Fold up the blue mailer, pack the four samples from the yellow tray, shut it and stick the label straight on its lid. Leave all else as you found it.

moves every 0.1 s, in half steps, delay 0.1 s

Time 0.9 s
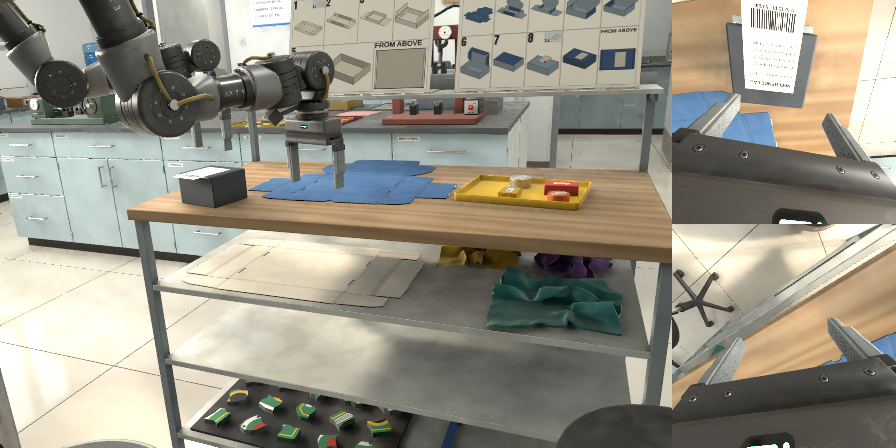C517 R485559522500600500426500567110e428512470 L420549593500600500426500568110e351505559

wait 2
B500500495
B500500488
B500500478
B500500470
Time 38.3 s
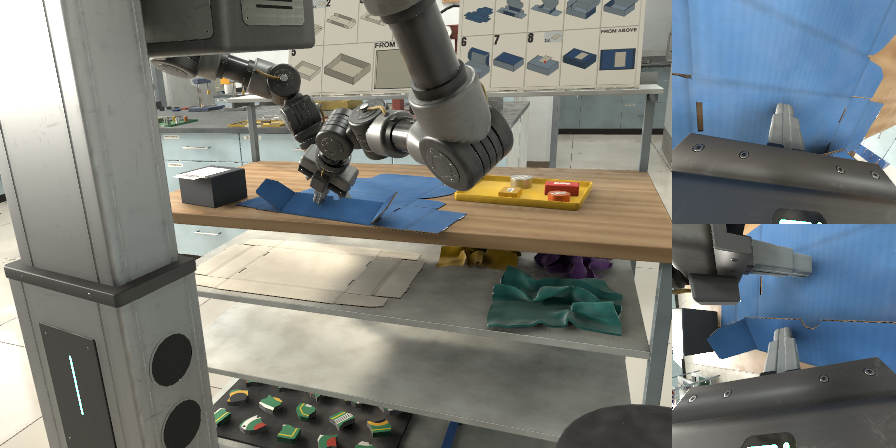C517 R485573542476573564583550474000e541530444 L501578558543589485573456448000e415491564

hold
hold
hold
hold
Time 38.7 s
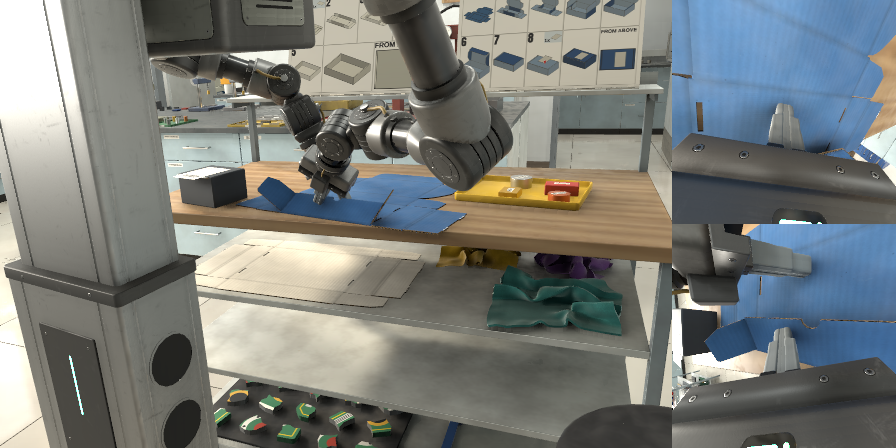C517 R485573542476573564583550474000e541530444 L501578558543589485573456448000e415491564

hold
hold
hold
hold
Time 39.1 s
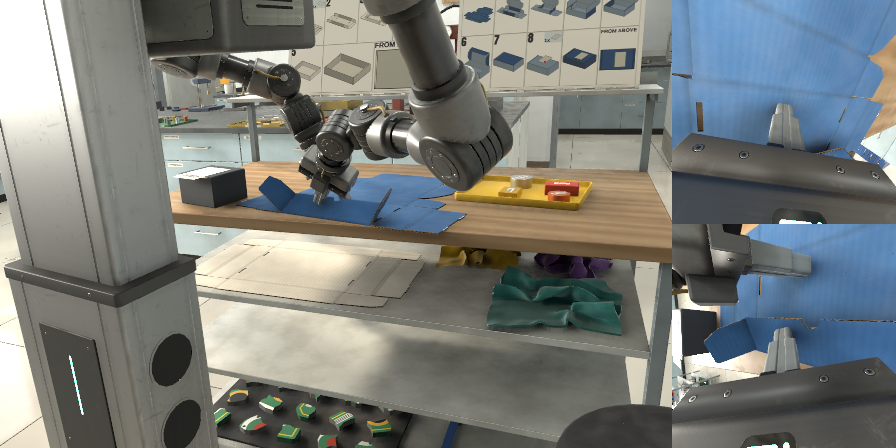C517 R485573542476573564583550474000e541530444 L501578558543589485573456448000e415491564

hold
hold
hold
hold
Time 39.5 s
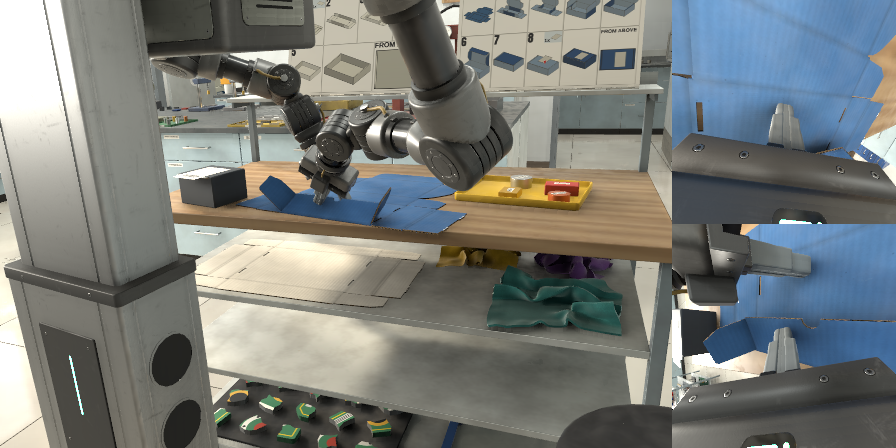C517 R485573542476573564583550474000e541530444 L501578558543589485573456448000e415491564

hold
hold
hold
hold
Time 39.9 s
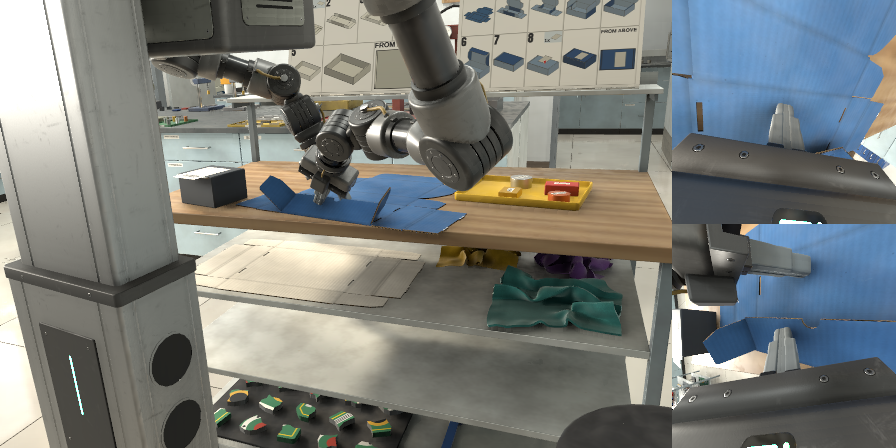C517 R485573542476573564583550474000e541530444 L501578558543589485573456448000e415491564

R503504497
R502488494
R493462484
R492438472496502499500
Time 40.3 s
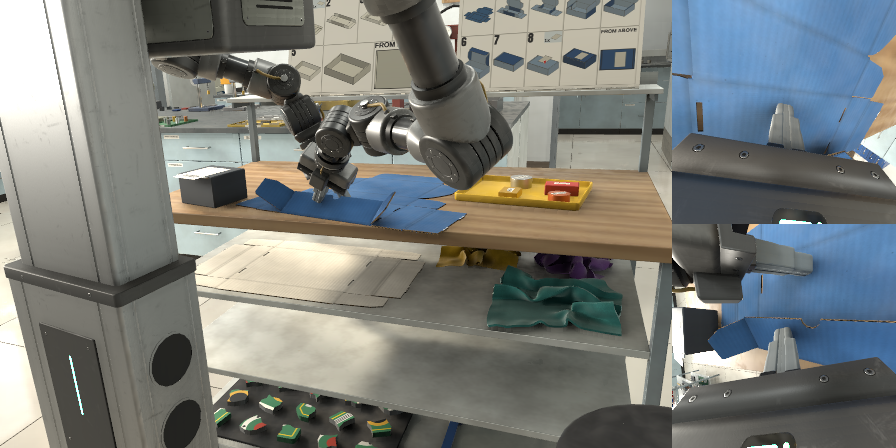C517 R484571541476574563583549474000e541530445 L501578558543589484573456448000e415491564

R520434467489504494500
R561446465481508489500e538454555 L498520499
R600468464473512483500e570416582 L498506499
R624488460467514478500e594382591 L500490503502500501500
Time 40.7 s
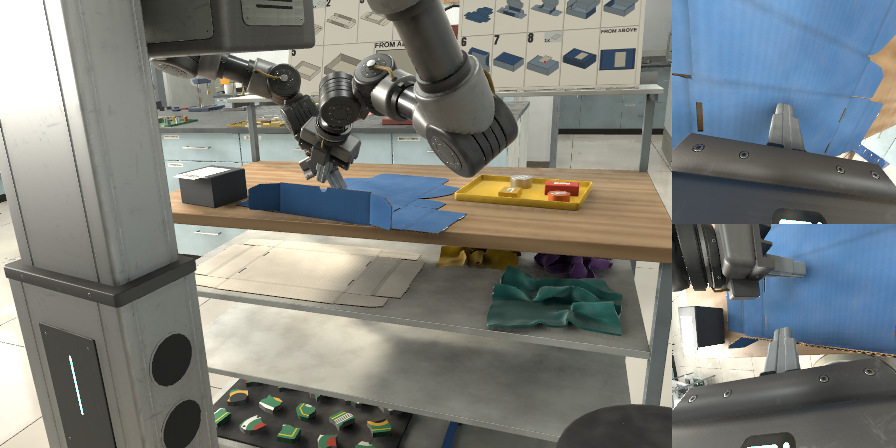C517 R490559534482579558584543467000e544527449 L501578558543589485574456448000e415491564

R632498456464514475500e603354588 L505486528509502502500
R635496451464516475500e601334576 L512486554516504503500
R637496450464516475500e583336556 L515488570522506505500
R638500456462516477500e559358539 L516492568522504505500
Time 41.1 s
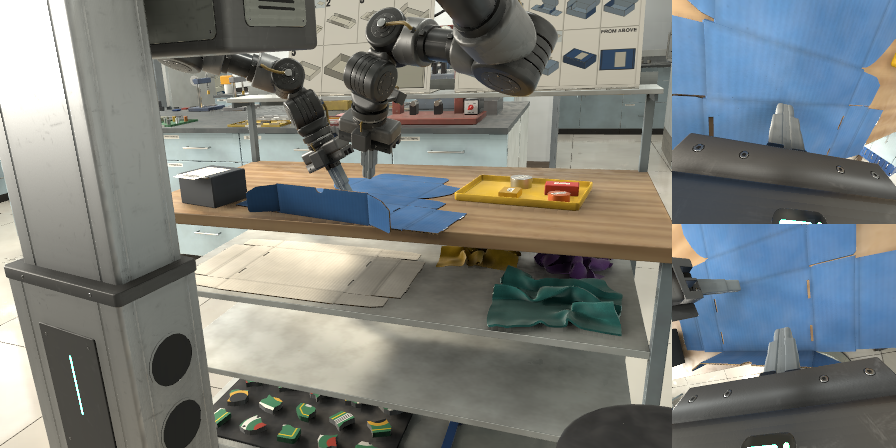C517 R515557525501592540585520451000e564501465 L502576565541591490573461444000e417488565

R629514482468512482500e539394522 L510504545
R618530515477510486500e523422516 L503516518
R605542548488506493500e510452513 L499518504
R589550568e495486512 L500514500
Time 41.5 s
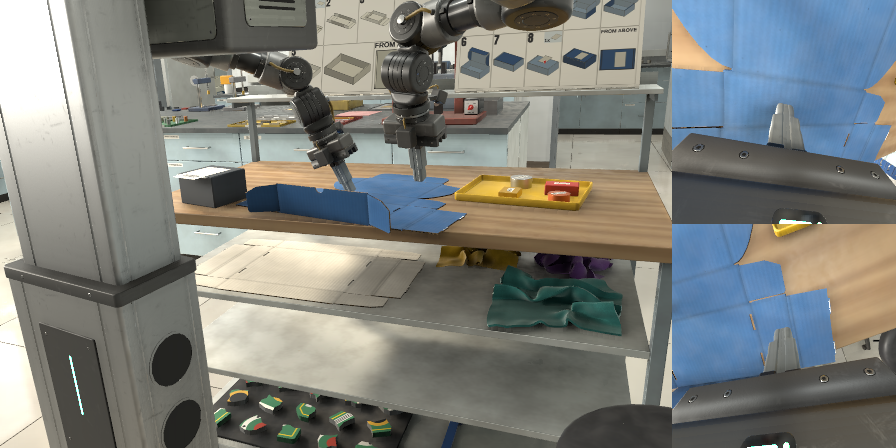C517 R540561524514597522582501443000e573478470 L504577573539592496573467441000e422486564

R574566567 L498518499
R561576555 L500522497
R536566532 L500522497
R514548514
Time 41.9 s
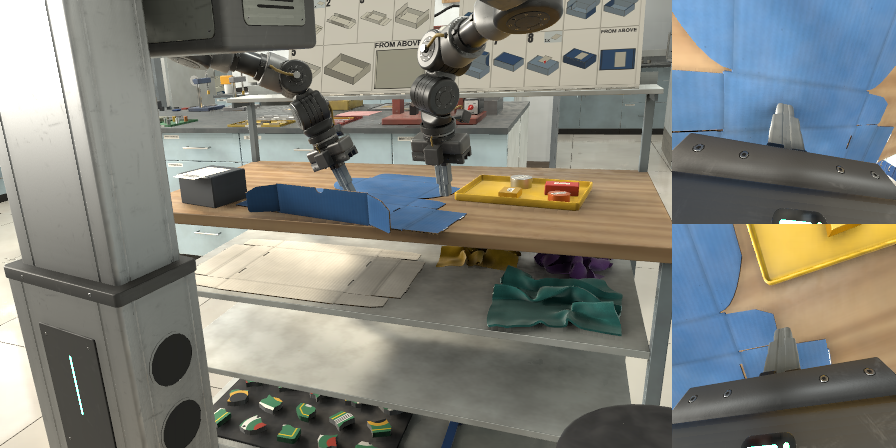C517 R554574536515597521582500442000e570479473 L504578573539592497573467441000e422487564

R502530504
R499520502
R491508508
R484504513
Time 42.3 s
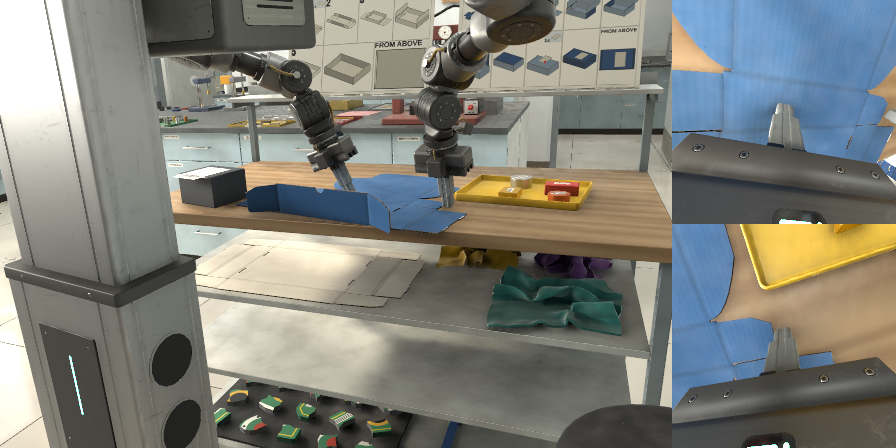C517 R554579537515597521582500442000e568483474 L504578573539592497573467441000e422487564

R484502513
R488498511
R488490511
R488480511 L500520497500502500500
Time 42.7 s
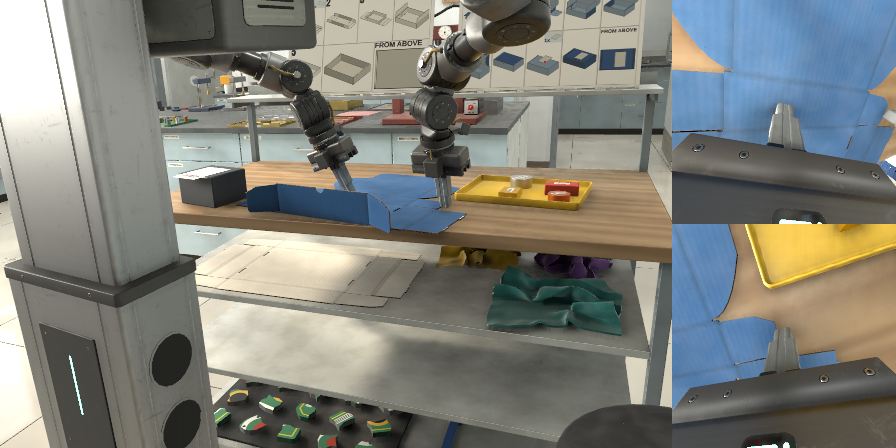C517 R553579538516597520582499442000e566483475 L504578573539592497573467440000e423487564

R484470513
R480466517
R474462522 L498520499499500502500
R466462526
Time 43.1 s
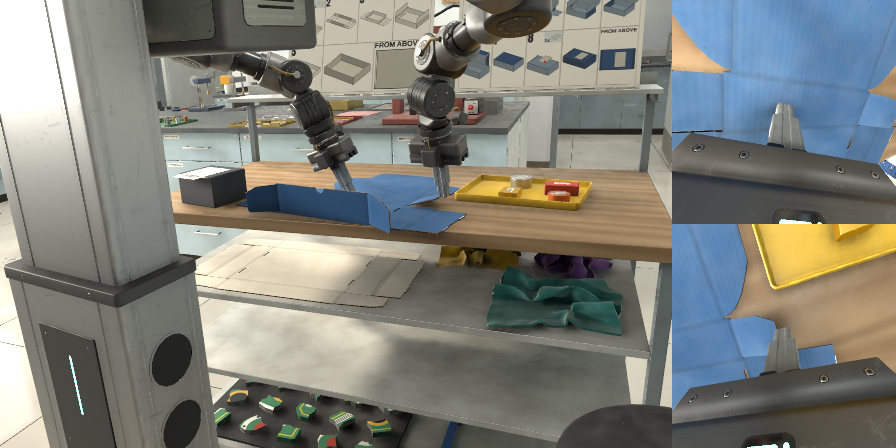C517 R552572539516597521582499442000e567480476 L504578573539592497573467440000e422487564

R471470523 L500520497
R470478524
R462484531502498504500 L498520499
R451490537505498507500
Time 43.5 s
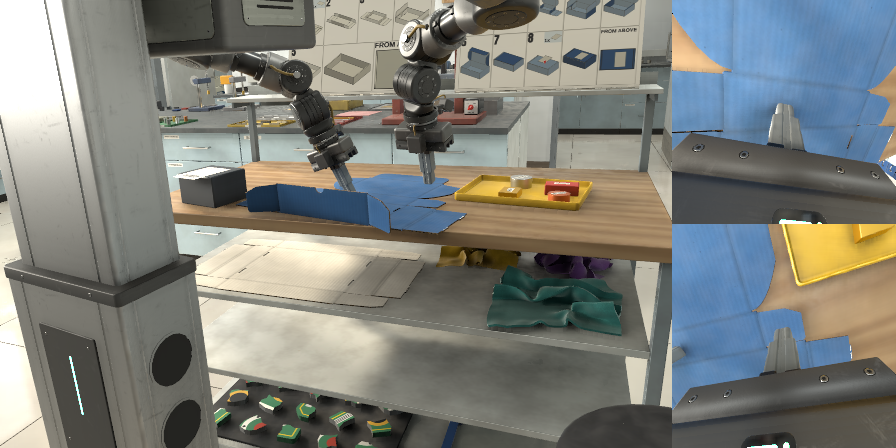C517 R545566544515597521582500443000e564477480 L504578573539592497573467440000e423487564

R444504542510496516500
R446520543515492523500
R451536540520490527500
R459546534518492525500
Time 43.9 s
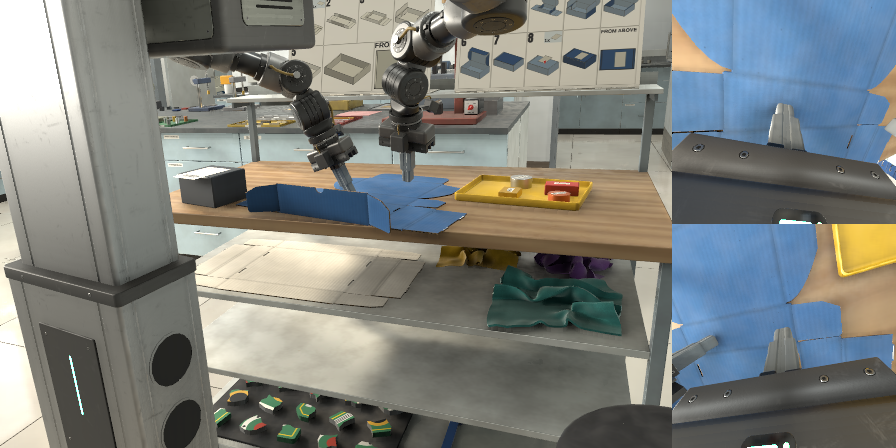C517 R533567552503596529583514446000e561479483 L504578573539592497573467440000e423487564

R471546523515494520500
R479536516510496513500
R491528508
R496520505
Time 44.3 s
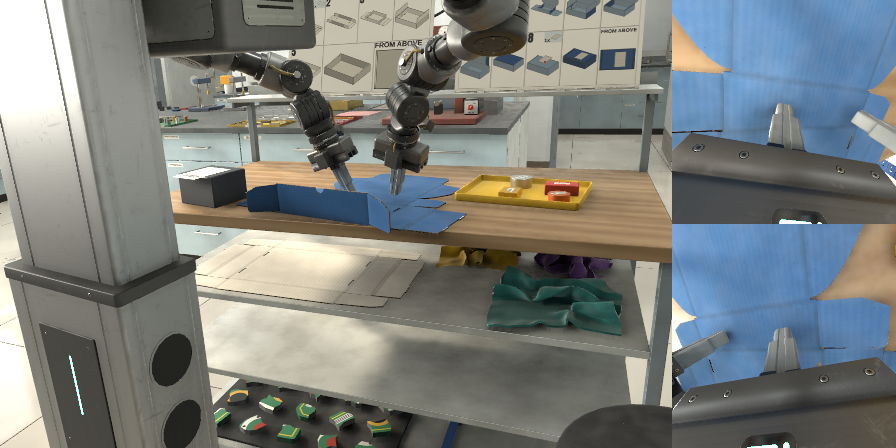C517 R527576556490592537583529451000e560488479 L504578573539592497573467440000e423487564

R502516501
R503514503
R503512503
hold
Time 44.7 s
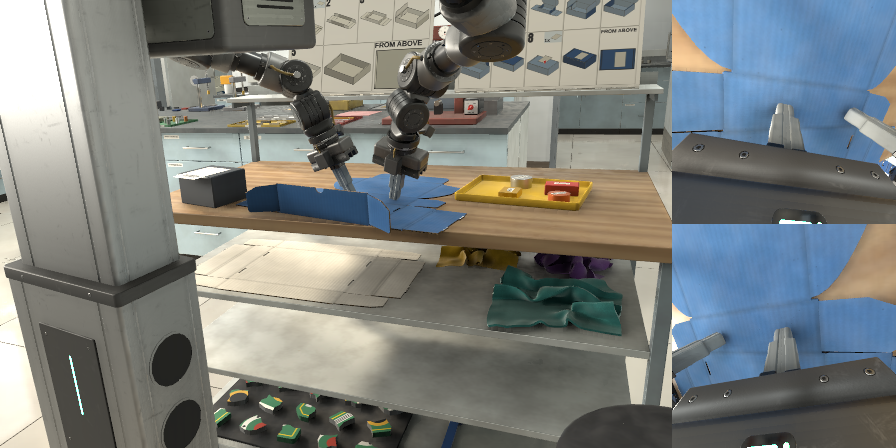C517 R527578556490592538582529451000e559489479 L504578573539592497573467440000e423487564

hold
R528484482495502493500
R558466462489504485500
R590468445484508479500e542456483
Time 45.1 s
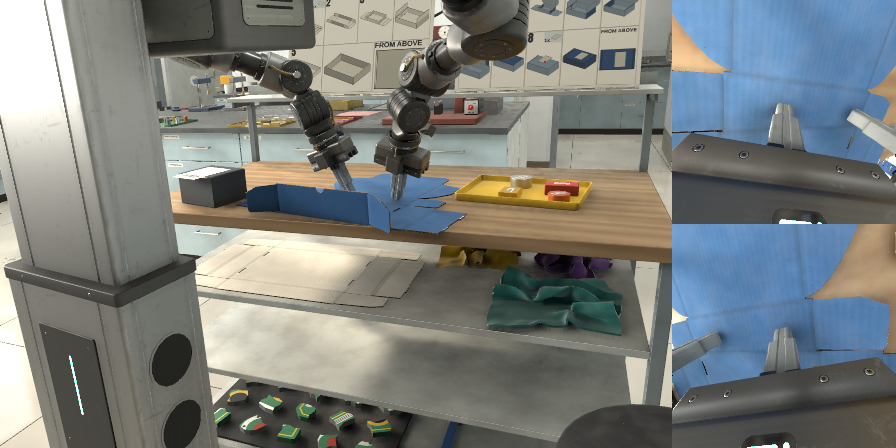C517 R530576553493593536583525450000e560488478 L504578573539592497573467440000e423487564

R602490437481508476500e536460485
R605508433482508475500e530476483
R594518440484508476500
R558528462489506485500
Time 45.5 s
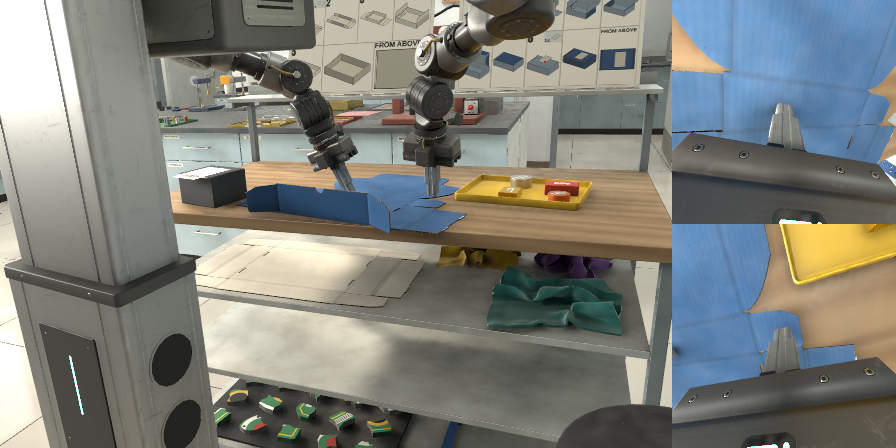C517 R549574541510596525583506444000e568481475 L504578573539592497573467440000e423487564

R527532486
R506528499
R502520504
R502510504
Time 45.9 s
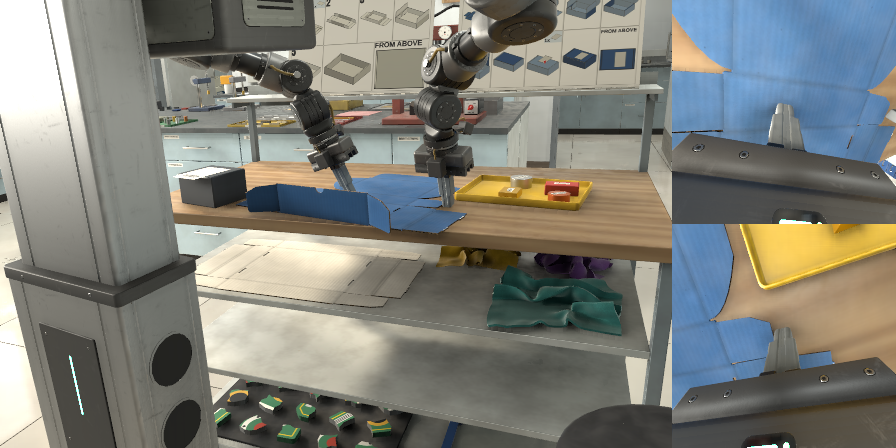C517 R554579537515597521582500442000e568483474 L504578573539592497573467440000e423487564

hold
R502506501
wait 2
R498504506
R492504509
R487504513
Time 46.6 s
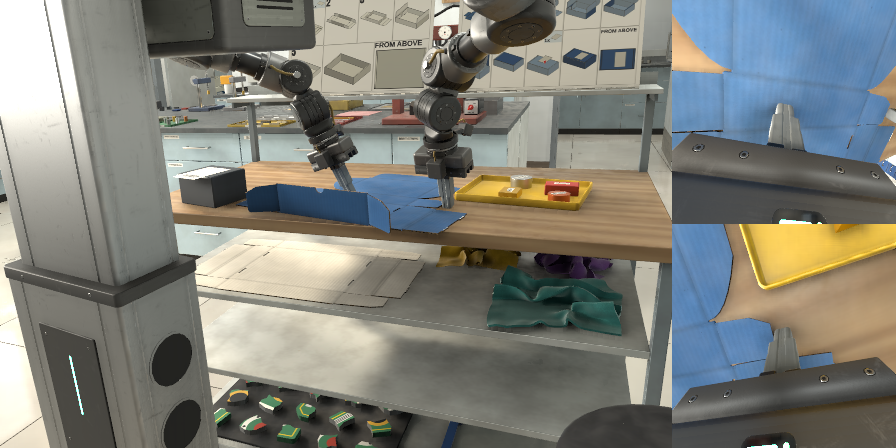C517 R554579537515596521582500442000e568483474 L504578573539592497573467440000e423487564

R487504513
R490502512
R490500512
R490490512
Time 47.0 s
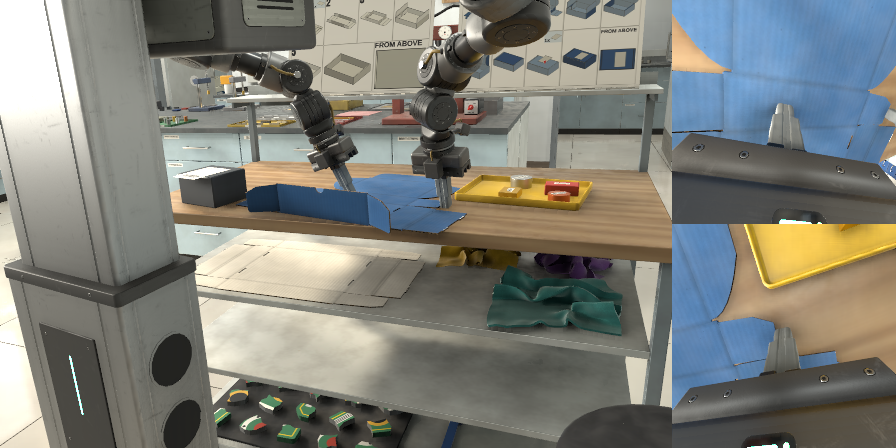C517 R553579538516597521581499442000e566484475 L504578573539592497573467440000e423487564

R490482512
R490484512
hold
hold
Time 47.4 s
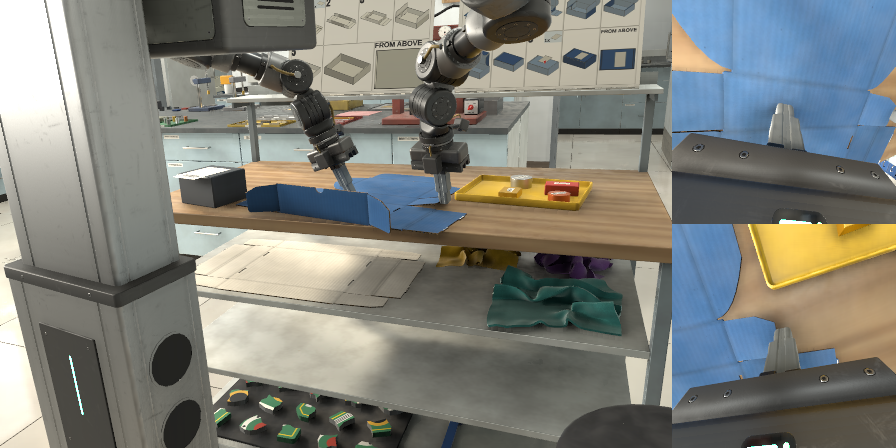C517 R553577538516597521582499442000e567482476 L504578573539592497573467440000e423487564

hold
R489486514
R483472517
R475462521
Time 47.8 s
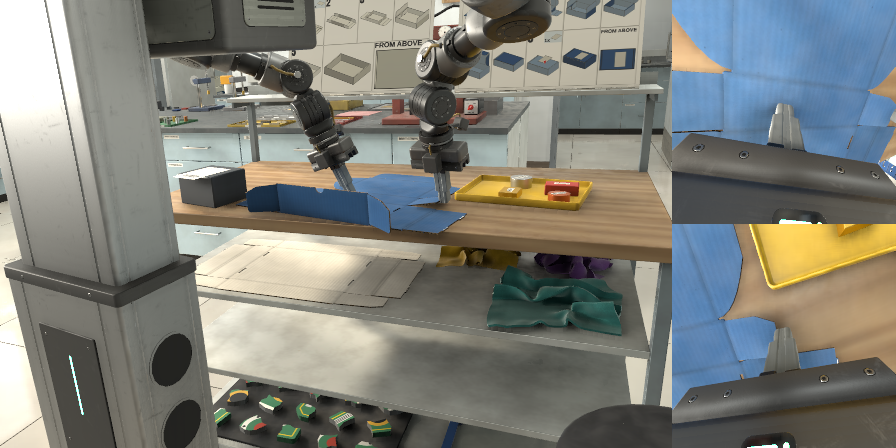C517 R553576538516597520582499442000e567482476 L504578573539592497573467440000e423487564

R468462526
R463470529
R459480534
R448490540503498505500
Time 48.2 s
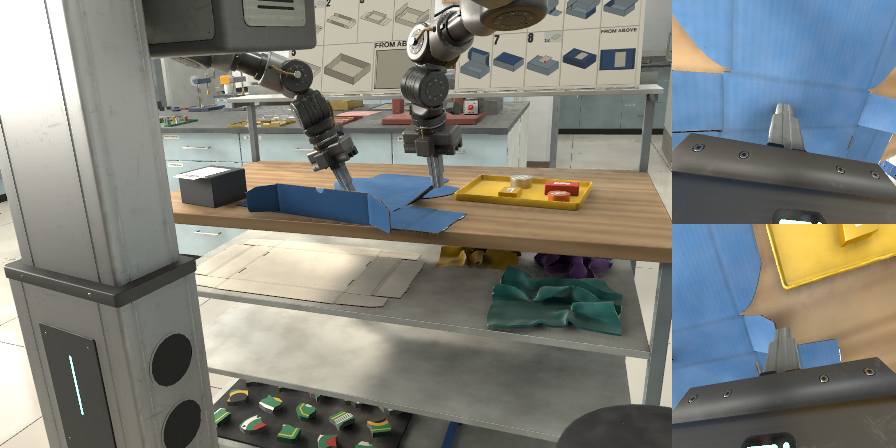C517 R549568541516597521582499442000e566477479 L504578573539592497573467440000e423487564

R440500547505496509500
R440508547512494517500
R443518544516492524500
R452534538519492527500
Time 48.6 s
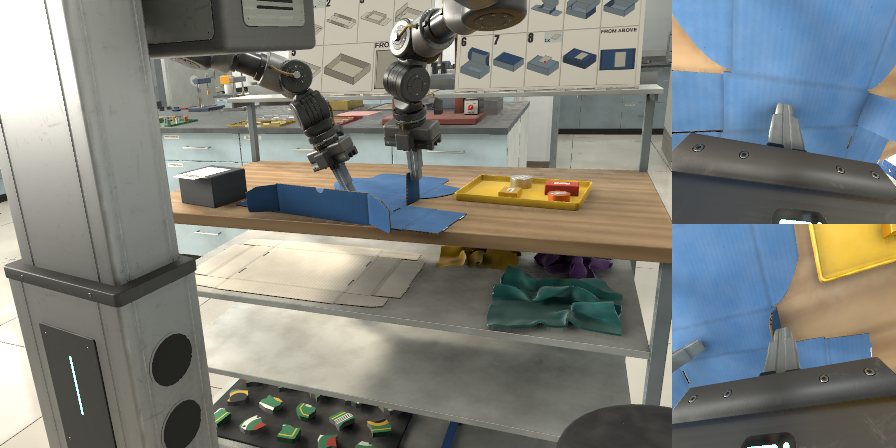C517 R538566549510596525583506444000e561478483 L504578573539592497573467440000e423487564

R459544534519492527500
R470546524515494520500
R480538515508496512500
R489526507503498505500
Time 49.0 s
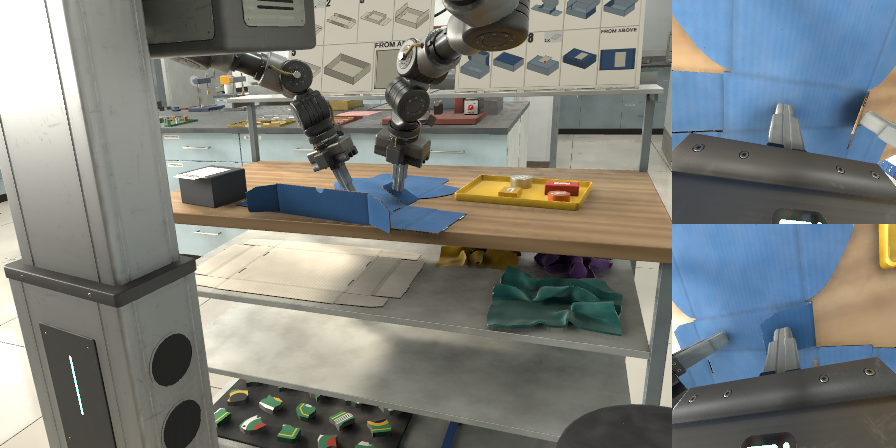C517 R528574556491593537583527451000e560487479 L504578573539592497573467440000e423487564

R497520503
R500518503
R503518503
hold
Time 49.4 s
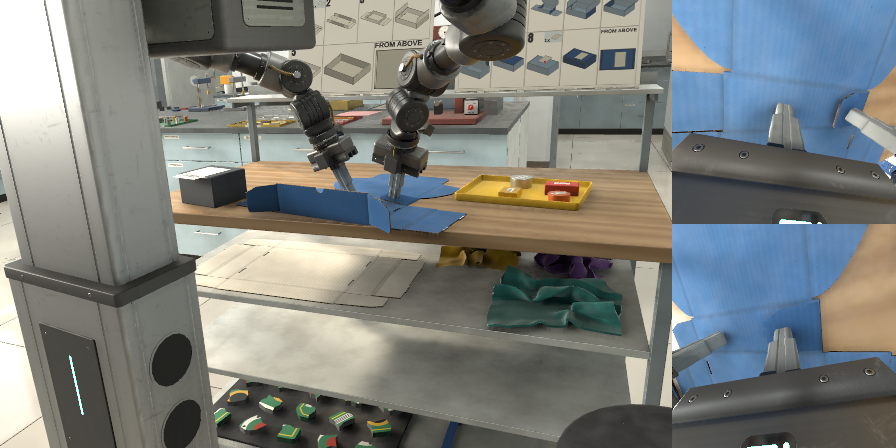C517 R527577556490592538583529452000e559489479 L504578573539592497573467440000e423487564

hold
R503518503 L482492509502498504500
R503520503 L461466525505498509500e473462527
L432464550513494516500
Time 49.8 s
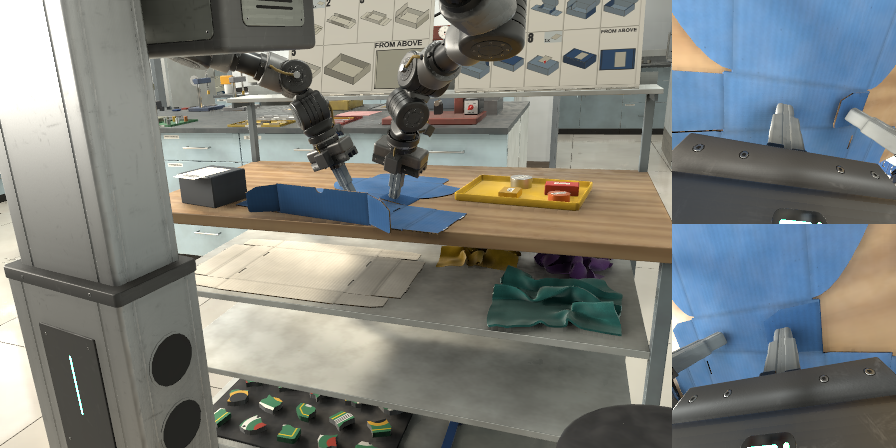C517 R527577556490592538583529452000e559489479 L503577573539592498573468440000e422487564

L418480565517494520500
L404498571519492521500
L406500573519494521500
L411512567519494521500
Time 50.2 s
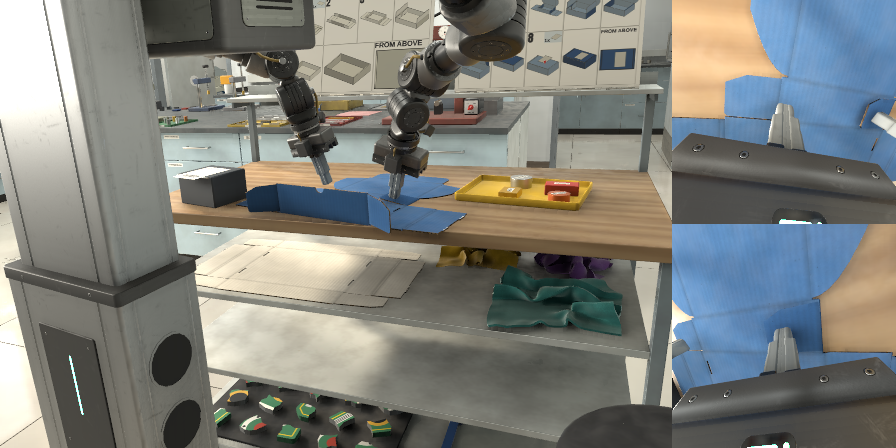C517 R527577556489592538583529452000e559489479 L485572586526596512579486441000e412478571

L424524557516494518500
L454534537510496513500
L483534517503498505500
L503530503
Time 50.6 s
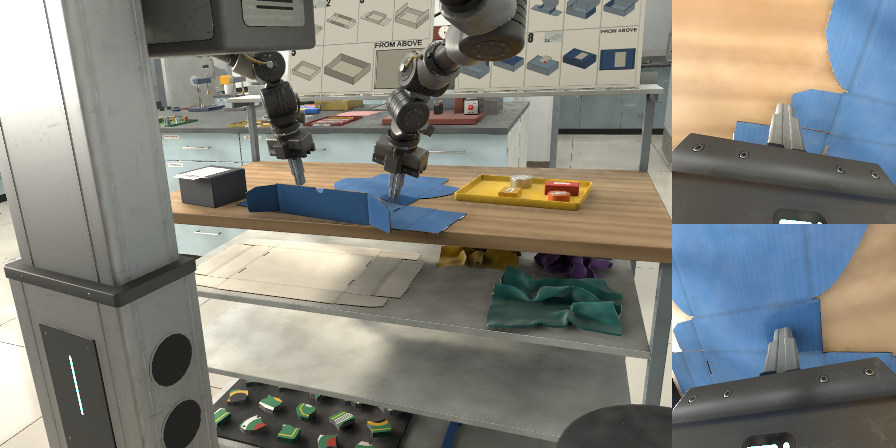C517 R527577556490592537583529452000e559489479 L472575595515596521582500443000e409478571

L503520503
L507510501
L510508498
L515506494
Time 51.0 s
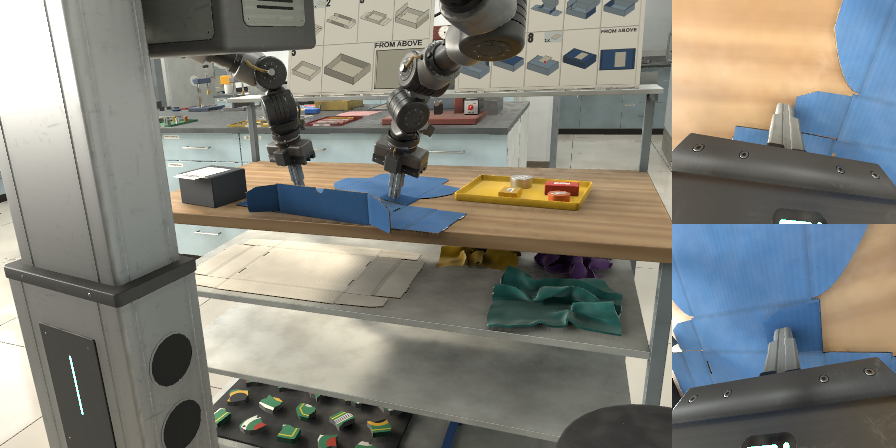C517 R527577556490592538583529452000e559489479 L472579595515597521582500443000e410481570

L518506491
L516506493
L516502493
L516494493
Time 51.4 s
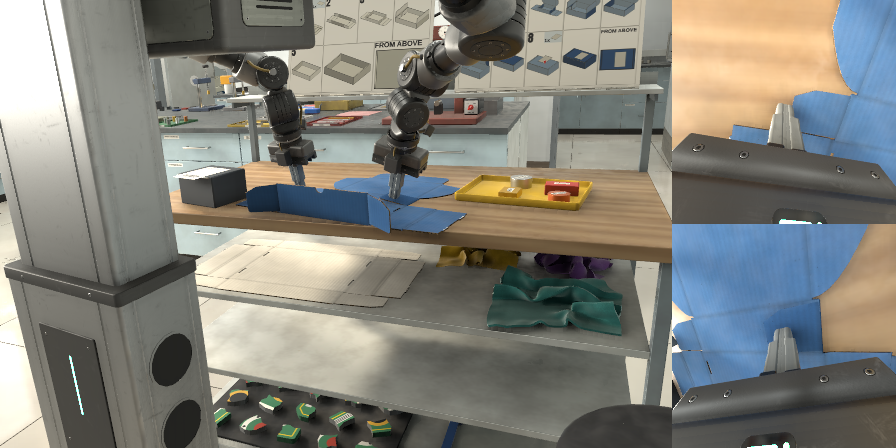C517 R527577556490592537583529452000e559489479 L473579594514596522582501443000e411481570

L516482493
L520470491
L524464486
L532462483
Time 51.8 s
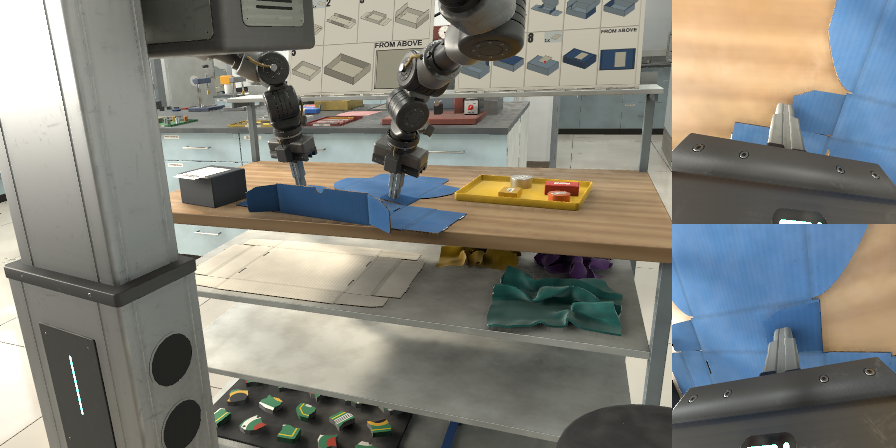C517 R527577556490592537583529452000e559489479 L473575594514596523582502443000e411479570

L539464478
L543472473
L548482470
L559494463494502495500
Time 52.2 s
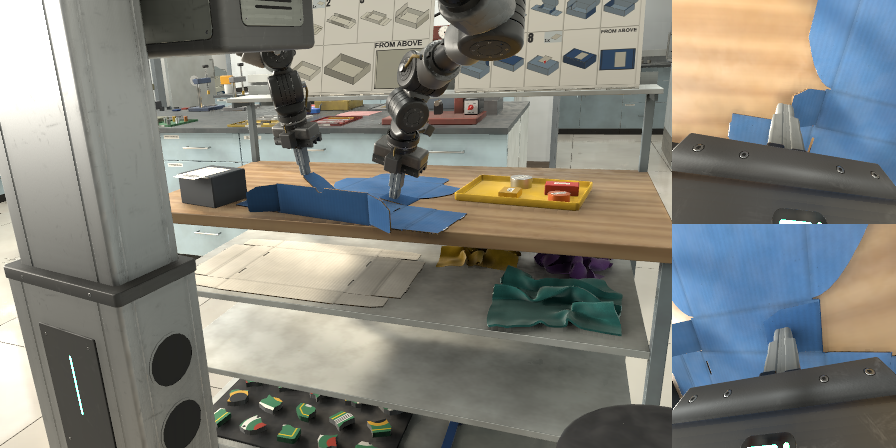C517 R527577556490592537583529452000e559489479 L477567591514596523582502443000e413474571

L568504455491504490500
R502520501 L566510461487506481500
L560518462484508476500
R502520501 L552534468480508473500
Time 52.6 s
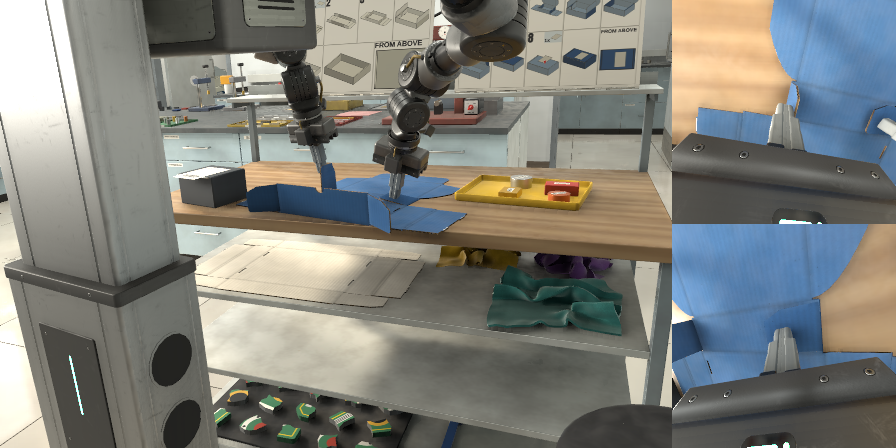C517 R527577556489592538583529452000e559489479 L489566583520596517581494441000e419475570

L544546472480508473500
L532546480485506480500
L521538487492504488500
R502520501 L514526493497502495500
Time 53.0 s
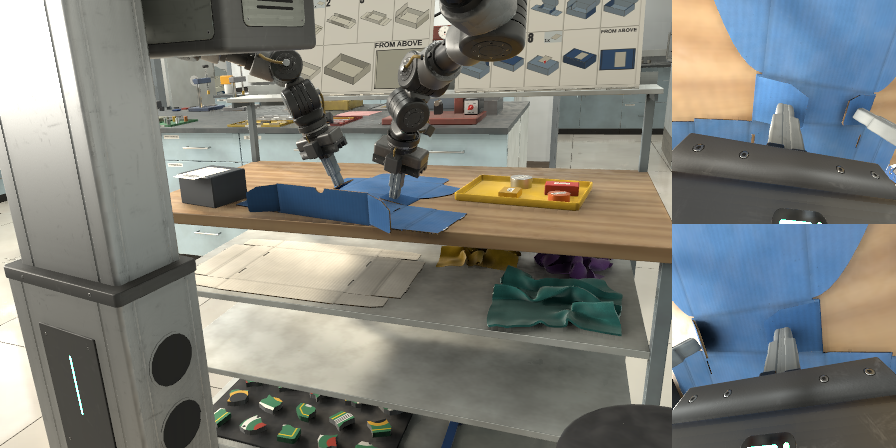C517 R527577556490592538583529452000e559489479 L497573577536593505575474439000e416483567

L507520498
L503518503
L502518504
L502520504
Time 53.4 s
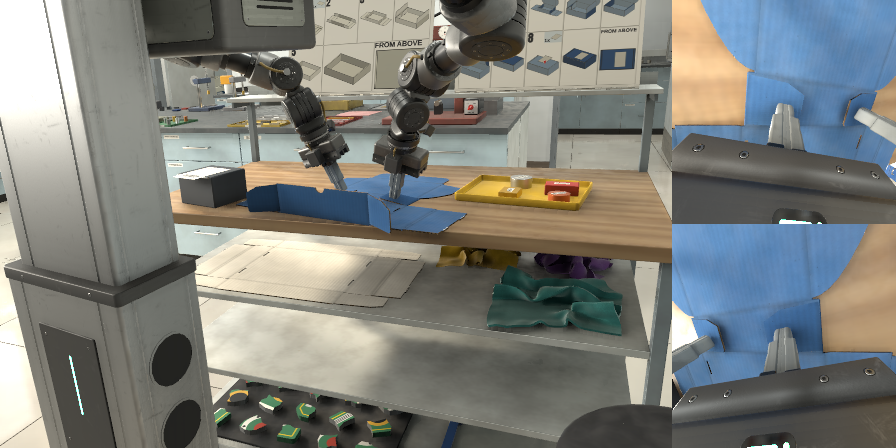C517 R527577556490592538583529452000e559489479 L499576576539592503574471439000e417486566

hold
hold
R502506501
R503488500496500502540
R509460492484500500540
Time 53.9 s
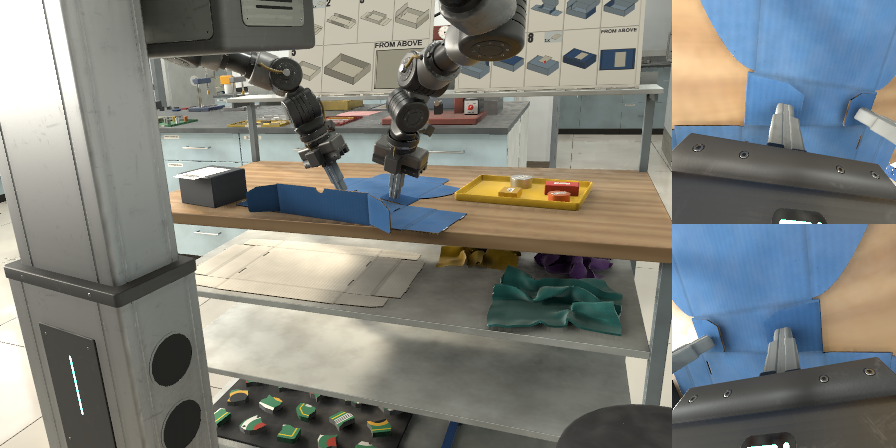C517 R527577556490592538583529452000e559489479 L499577576539592503574471439000e417486566

R521436484471502497540
R527440483460502495540
R530458486454502493540
R529468487451502493500
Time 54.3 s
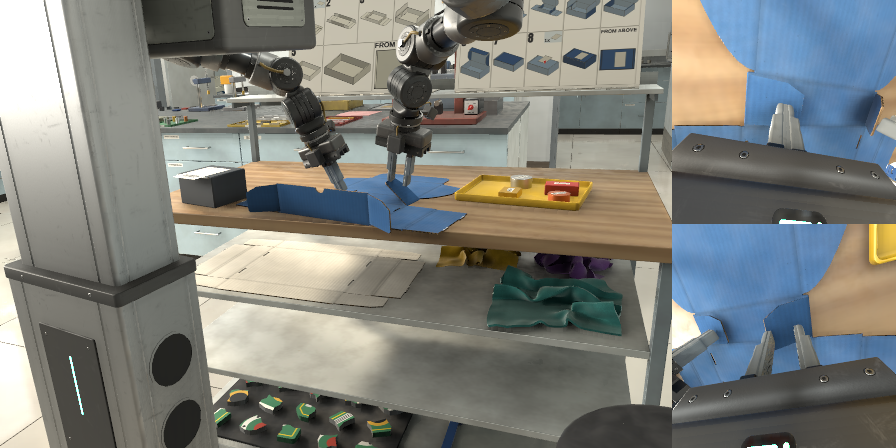C517 R531567553492597523583520447035e558480485 L499577576539592503574471439000e417486566

R529474487454504493500e395448576
R523508491470504496500e413478552
R518544494487502497460e442512522 Le504502495
R512548495496500499460e473524504
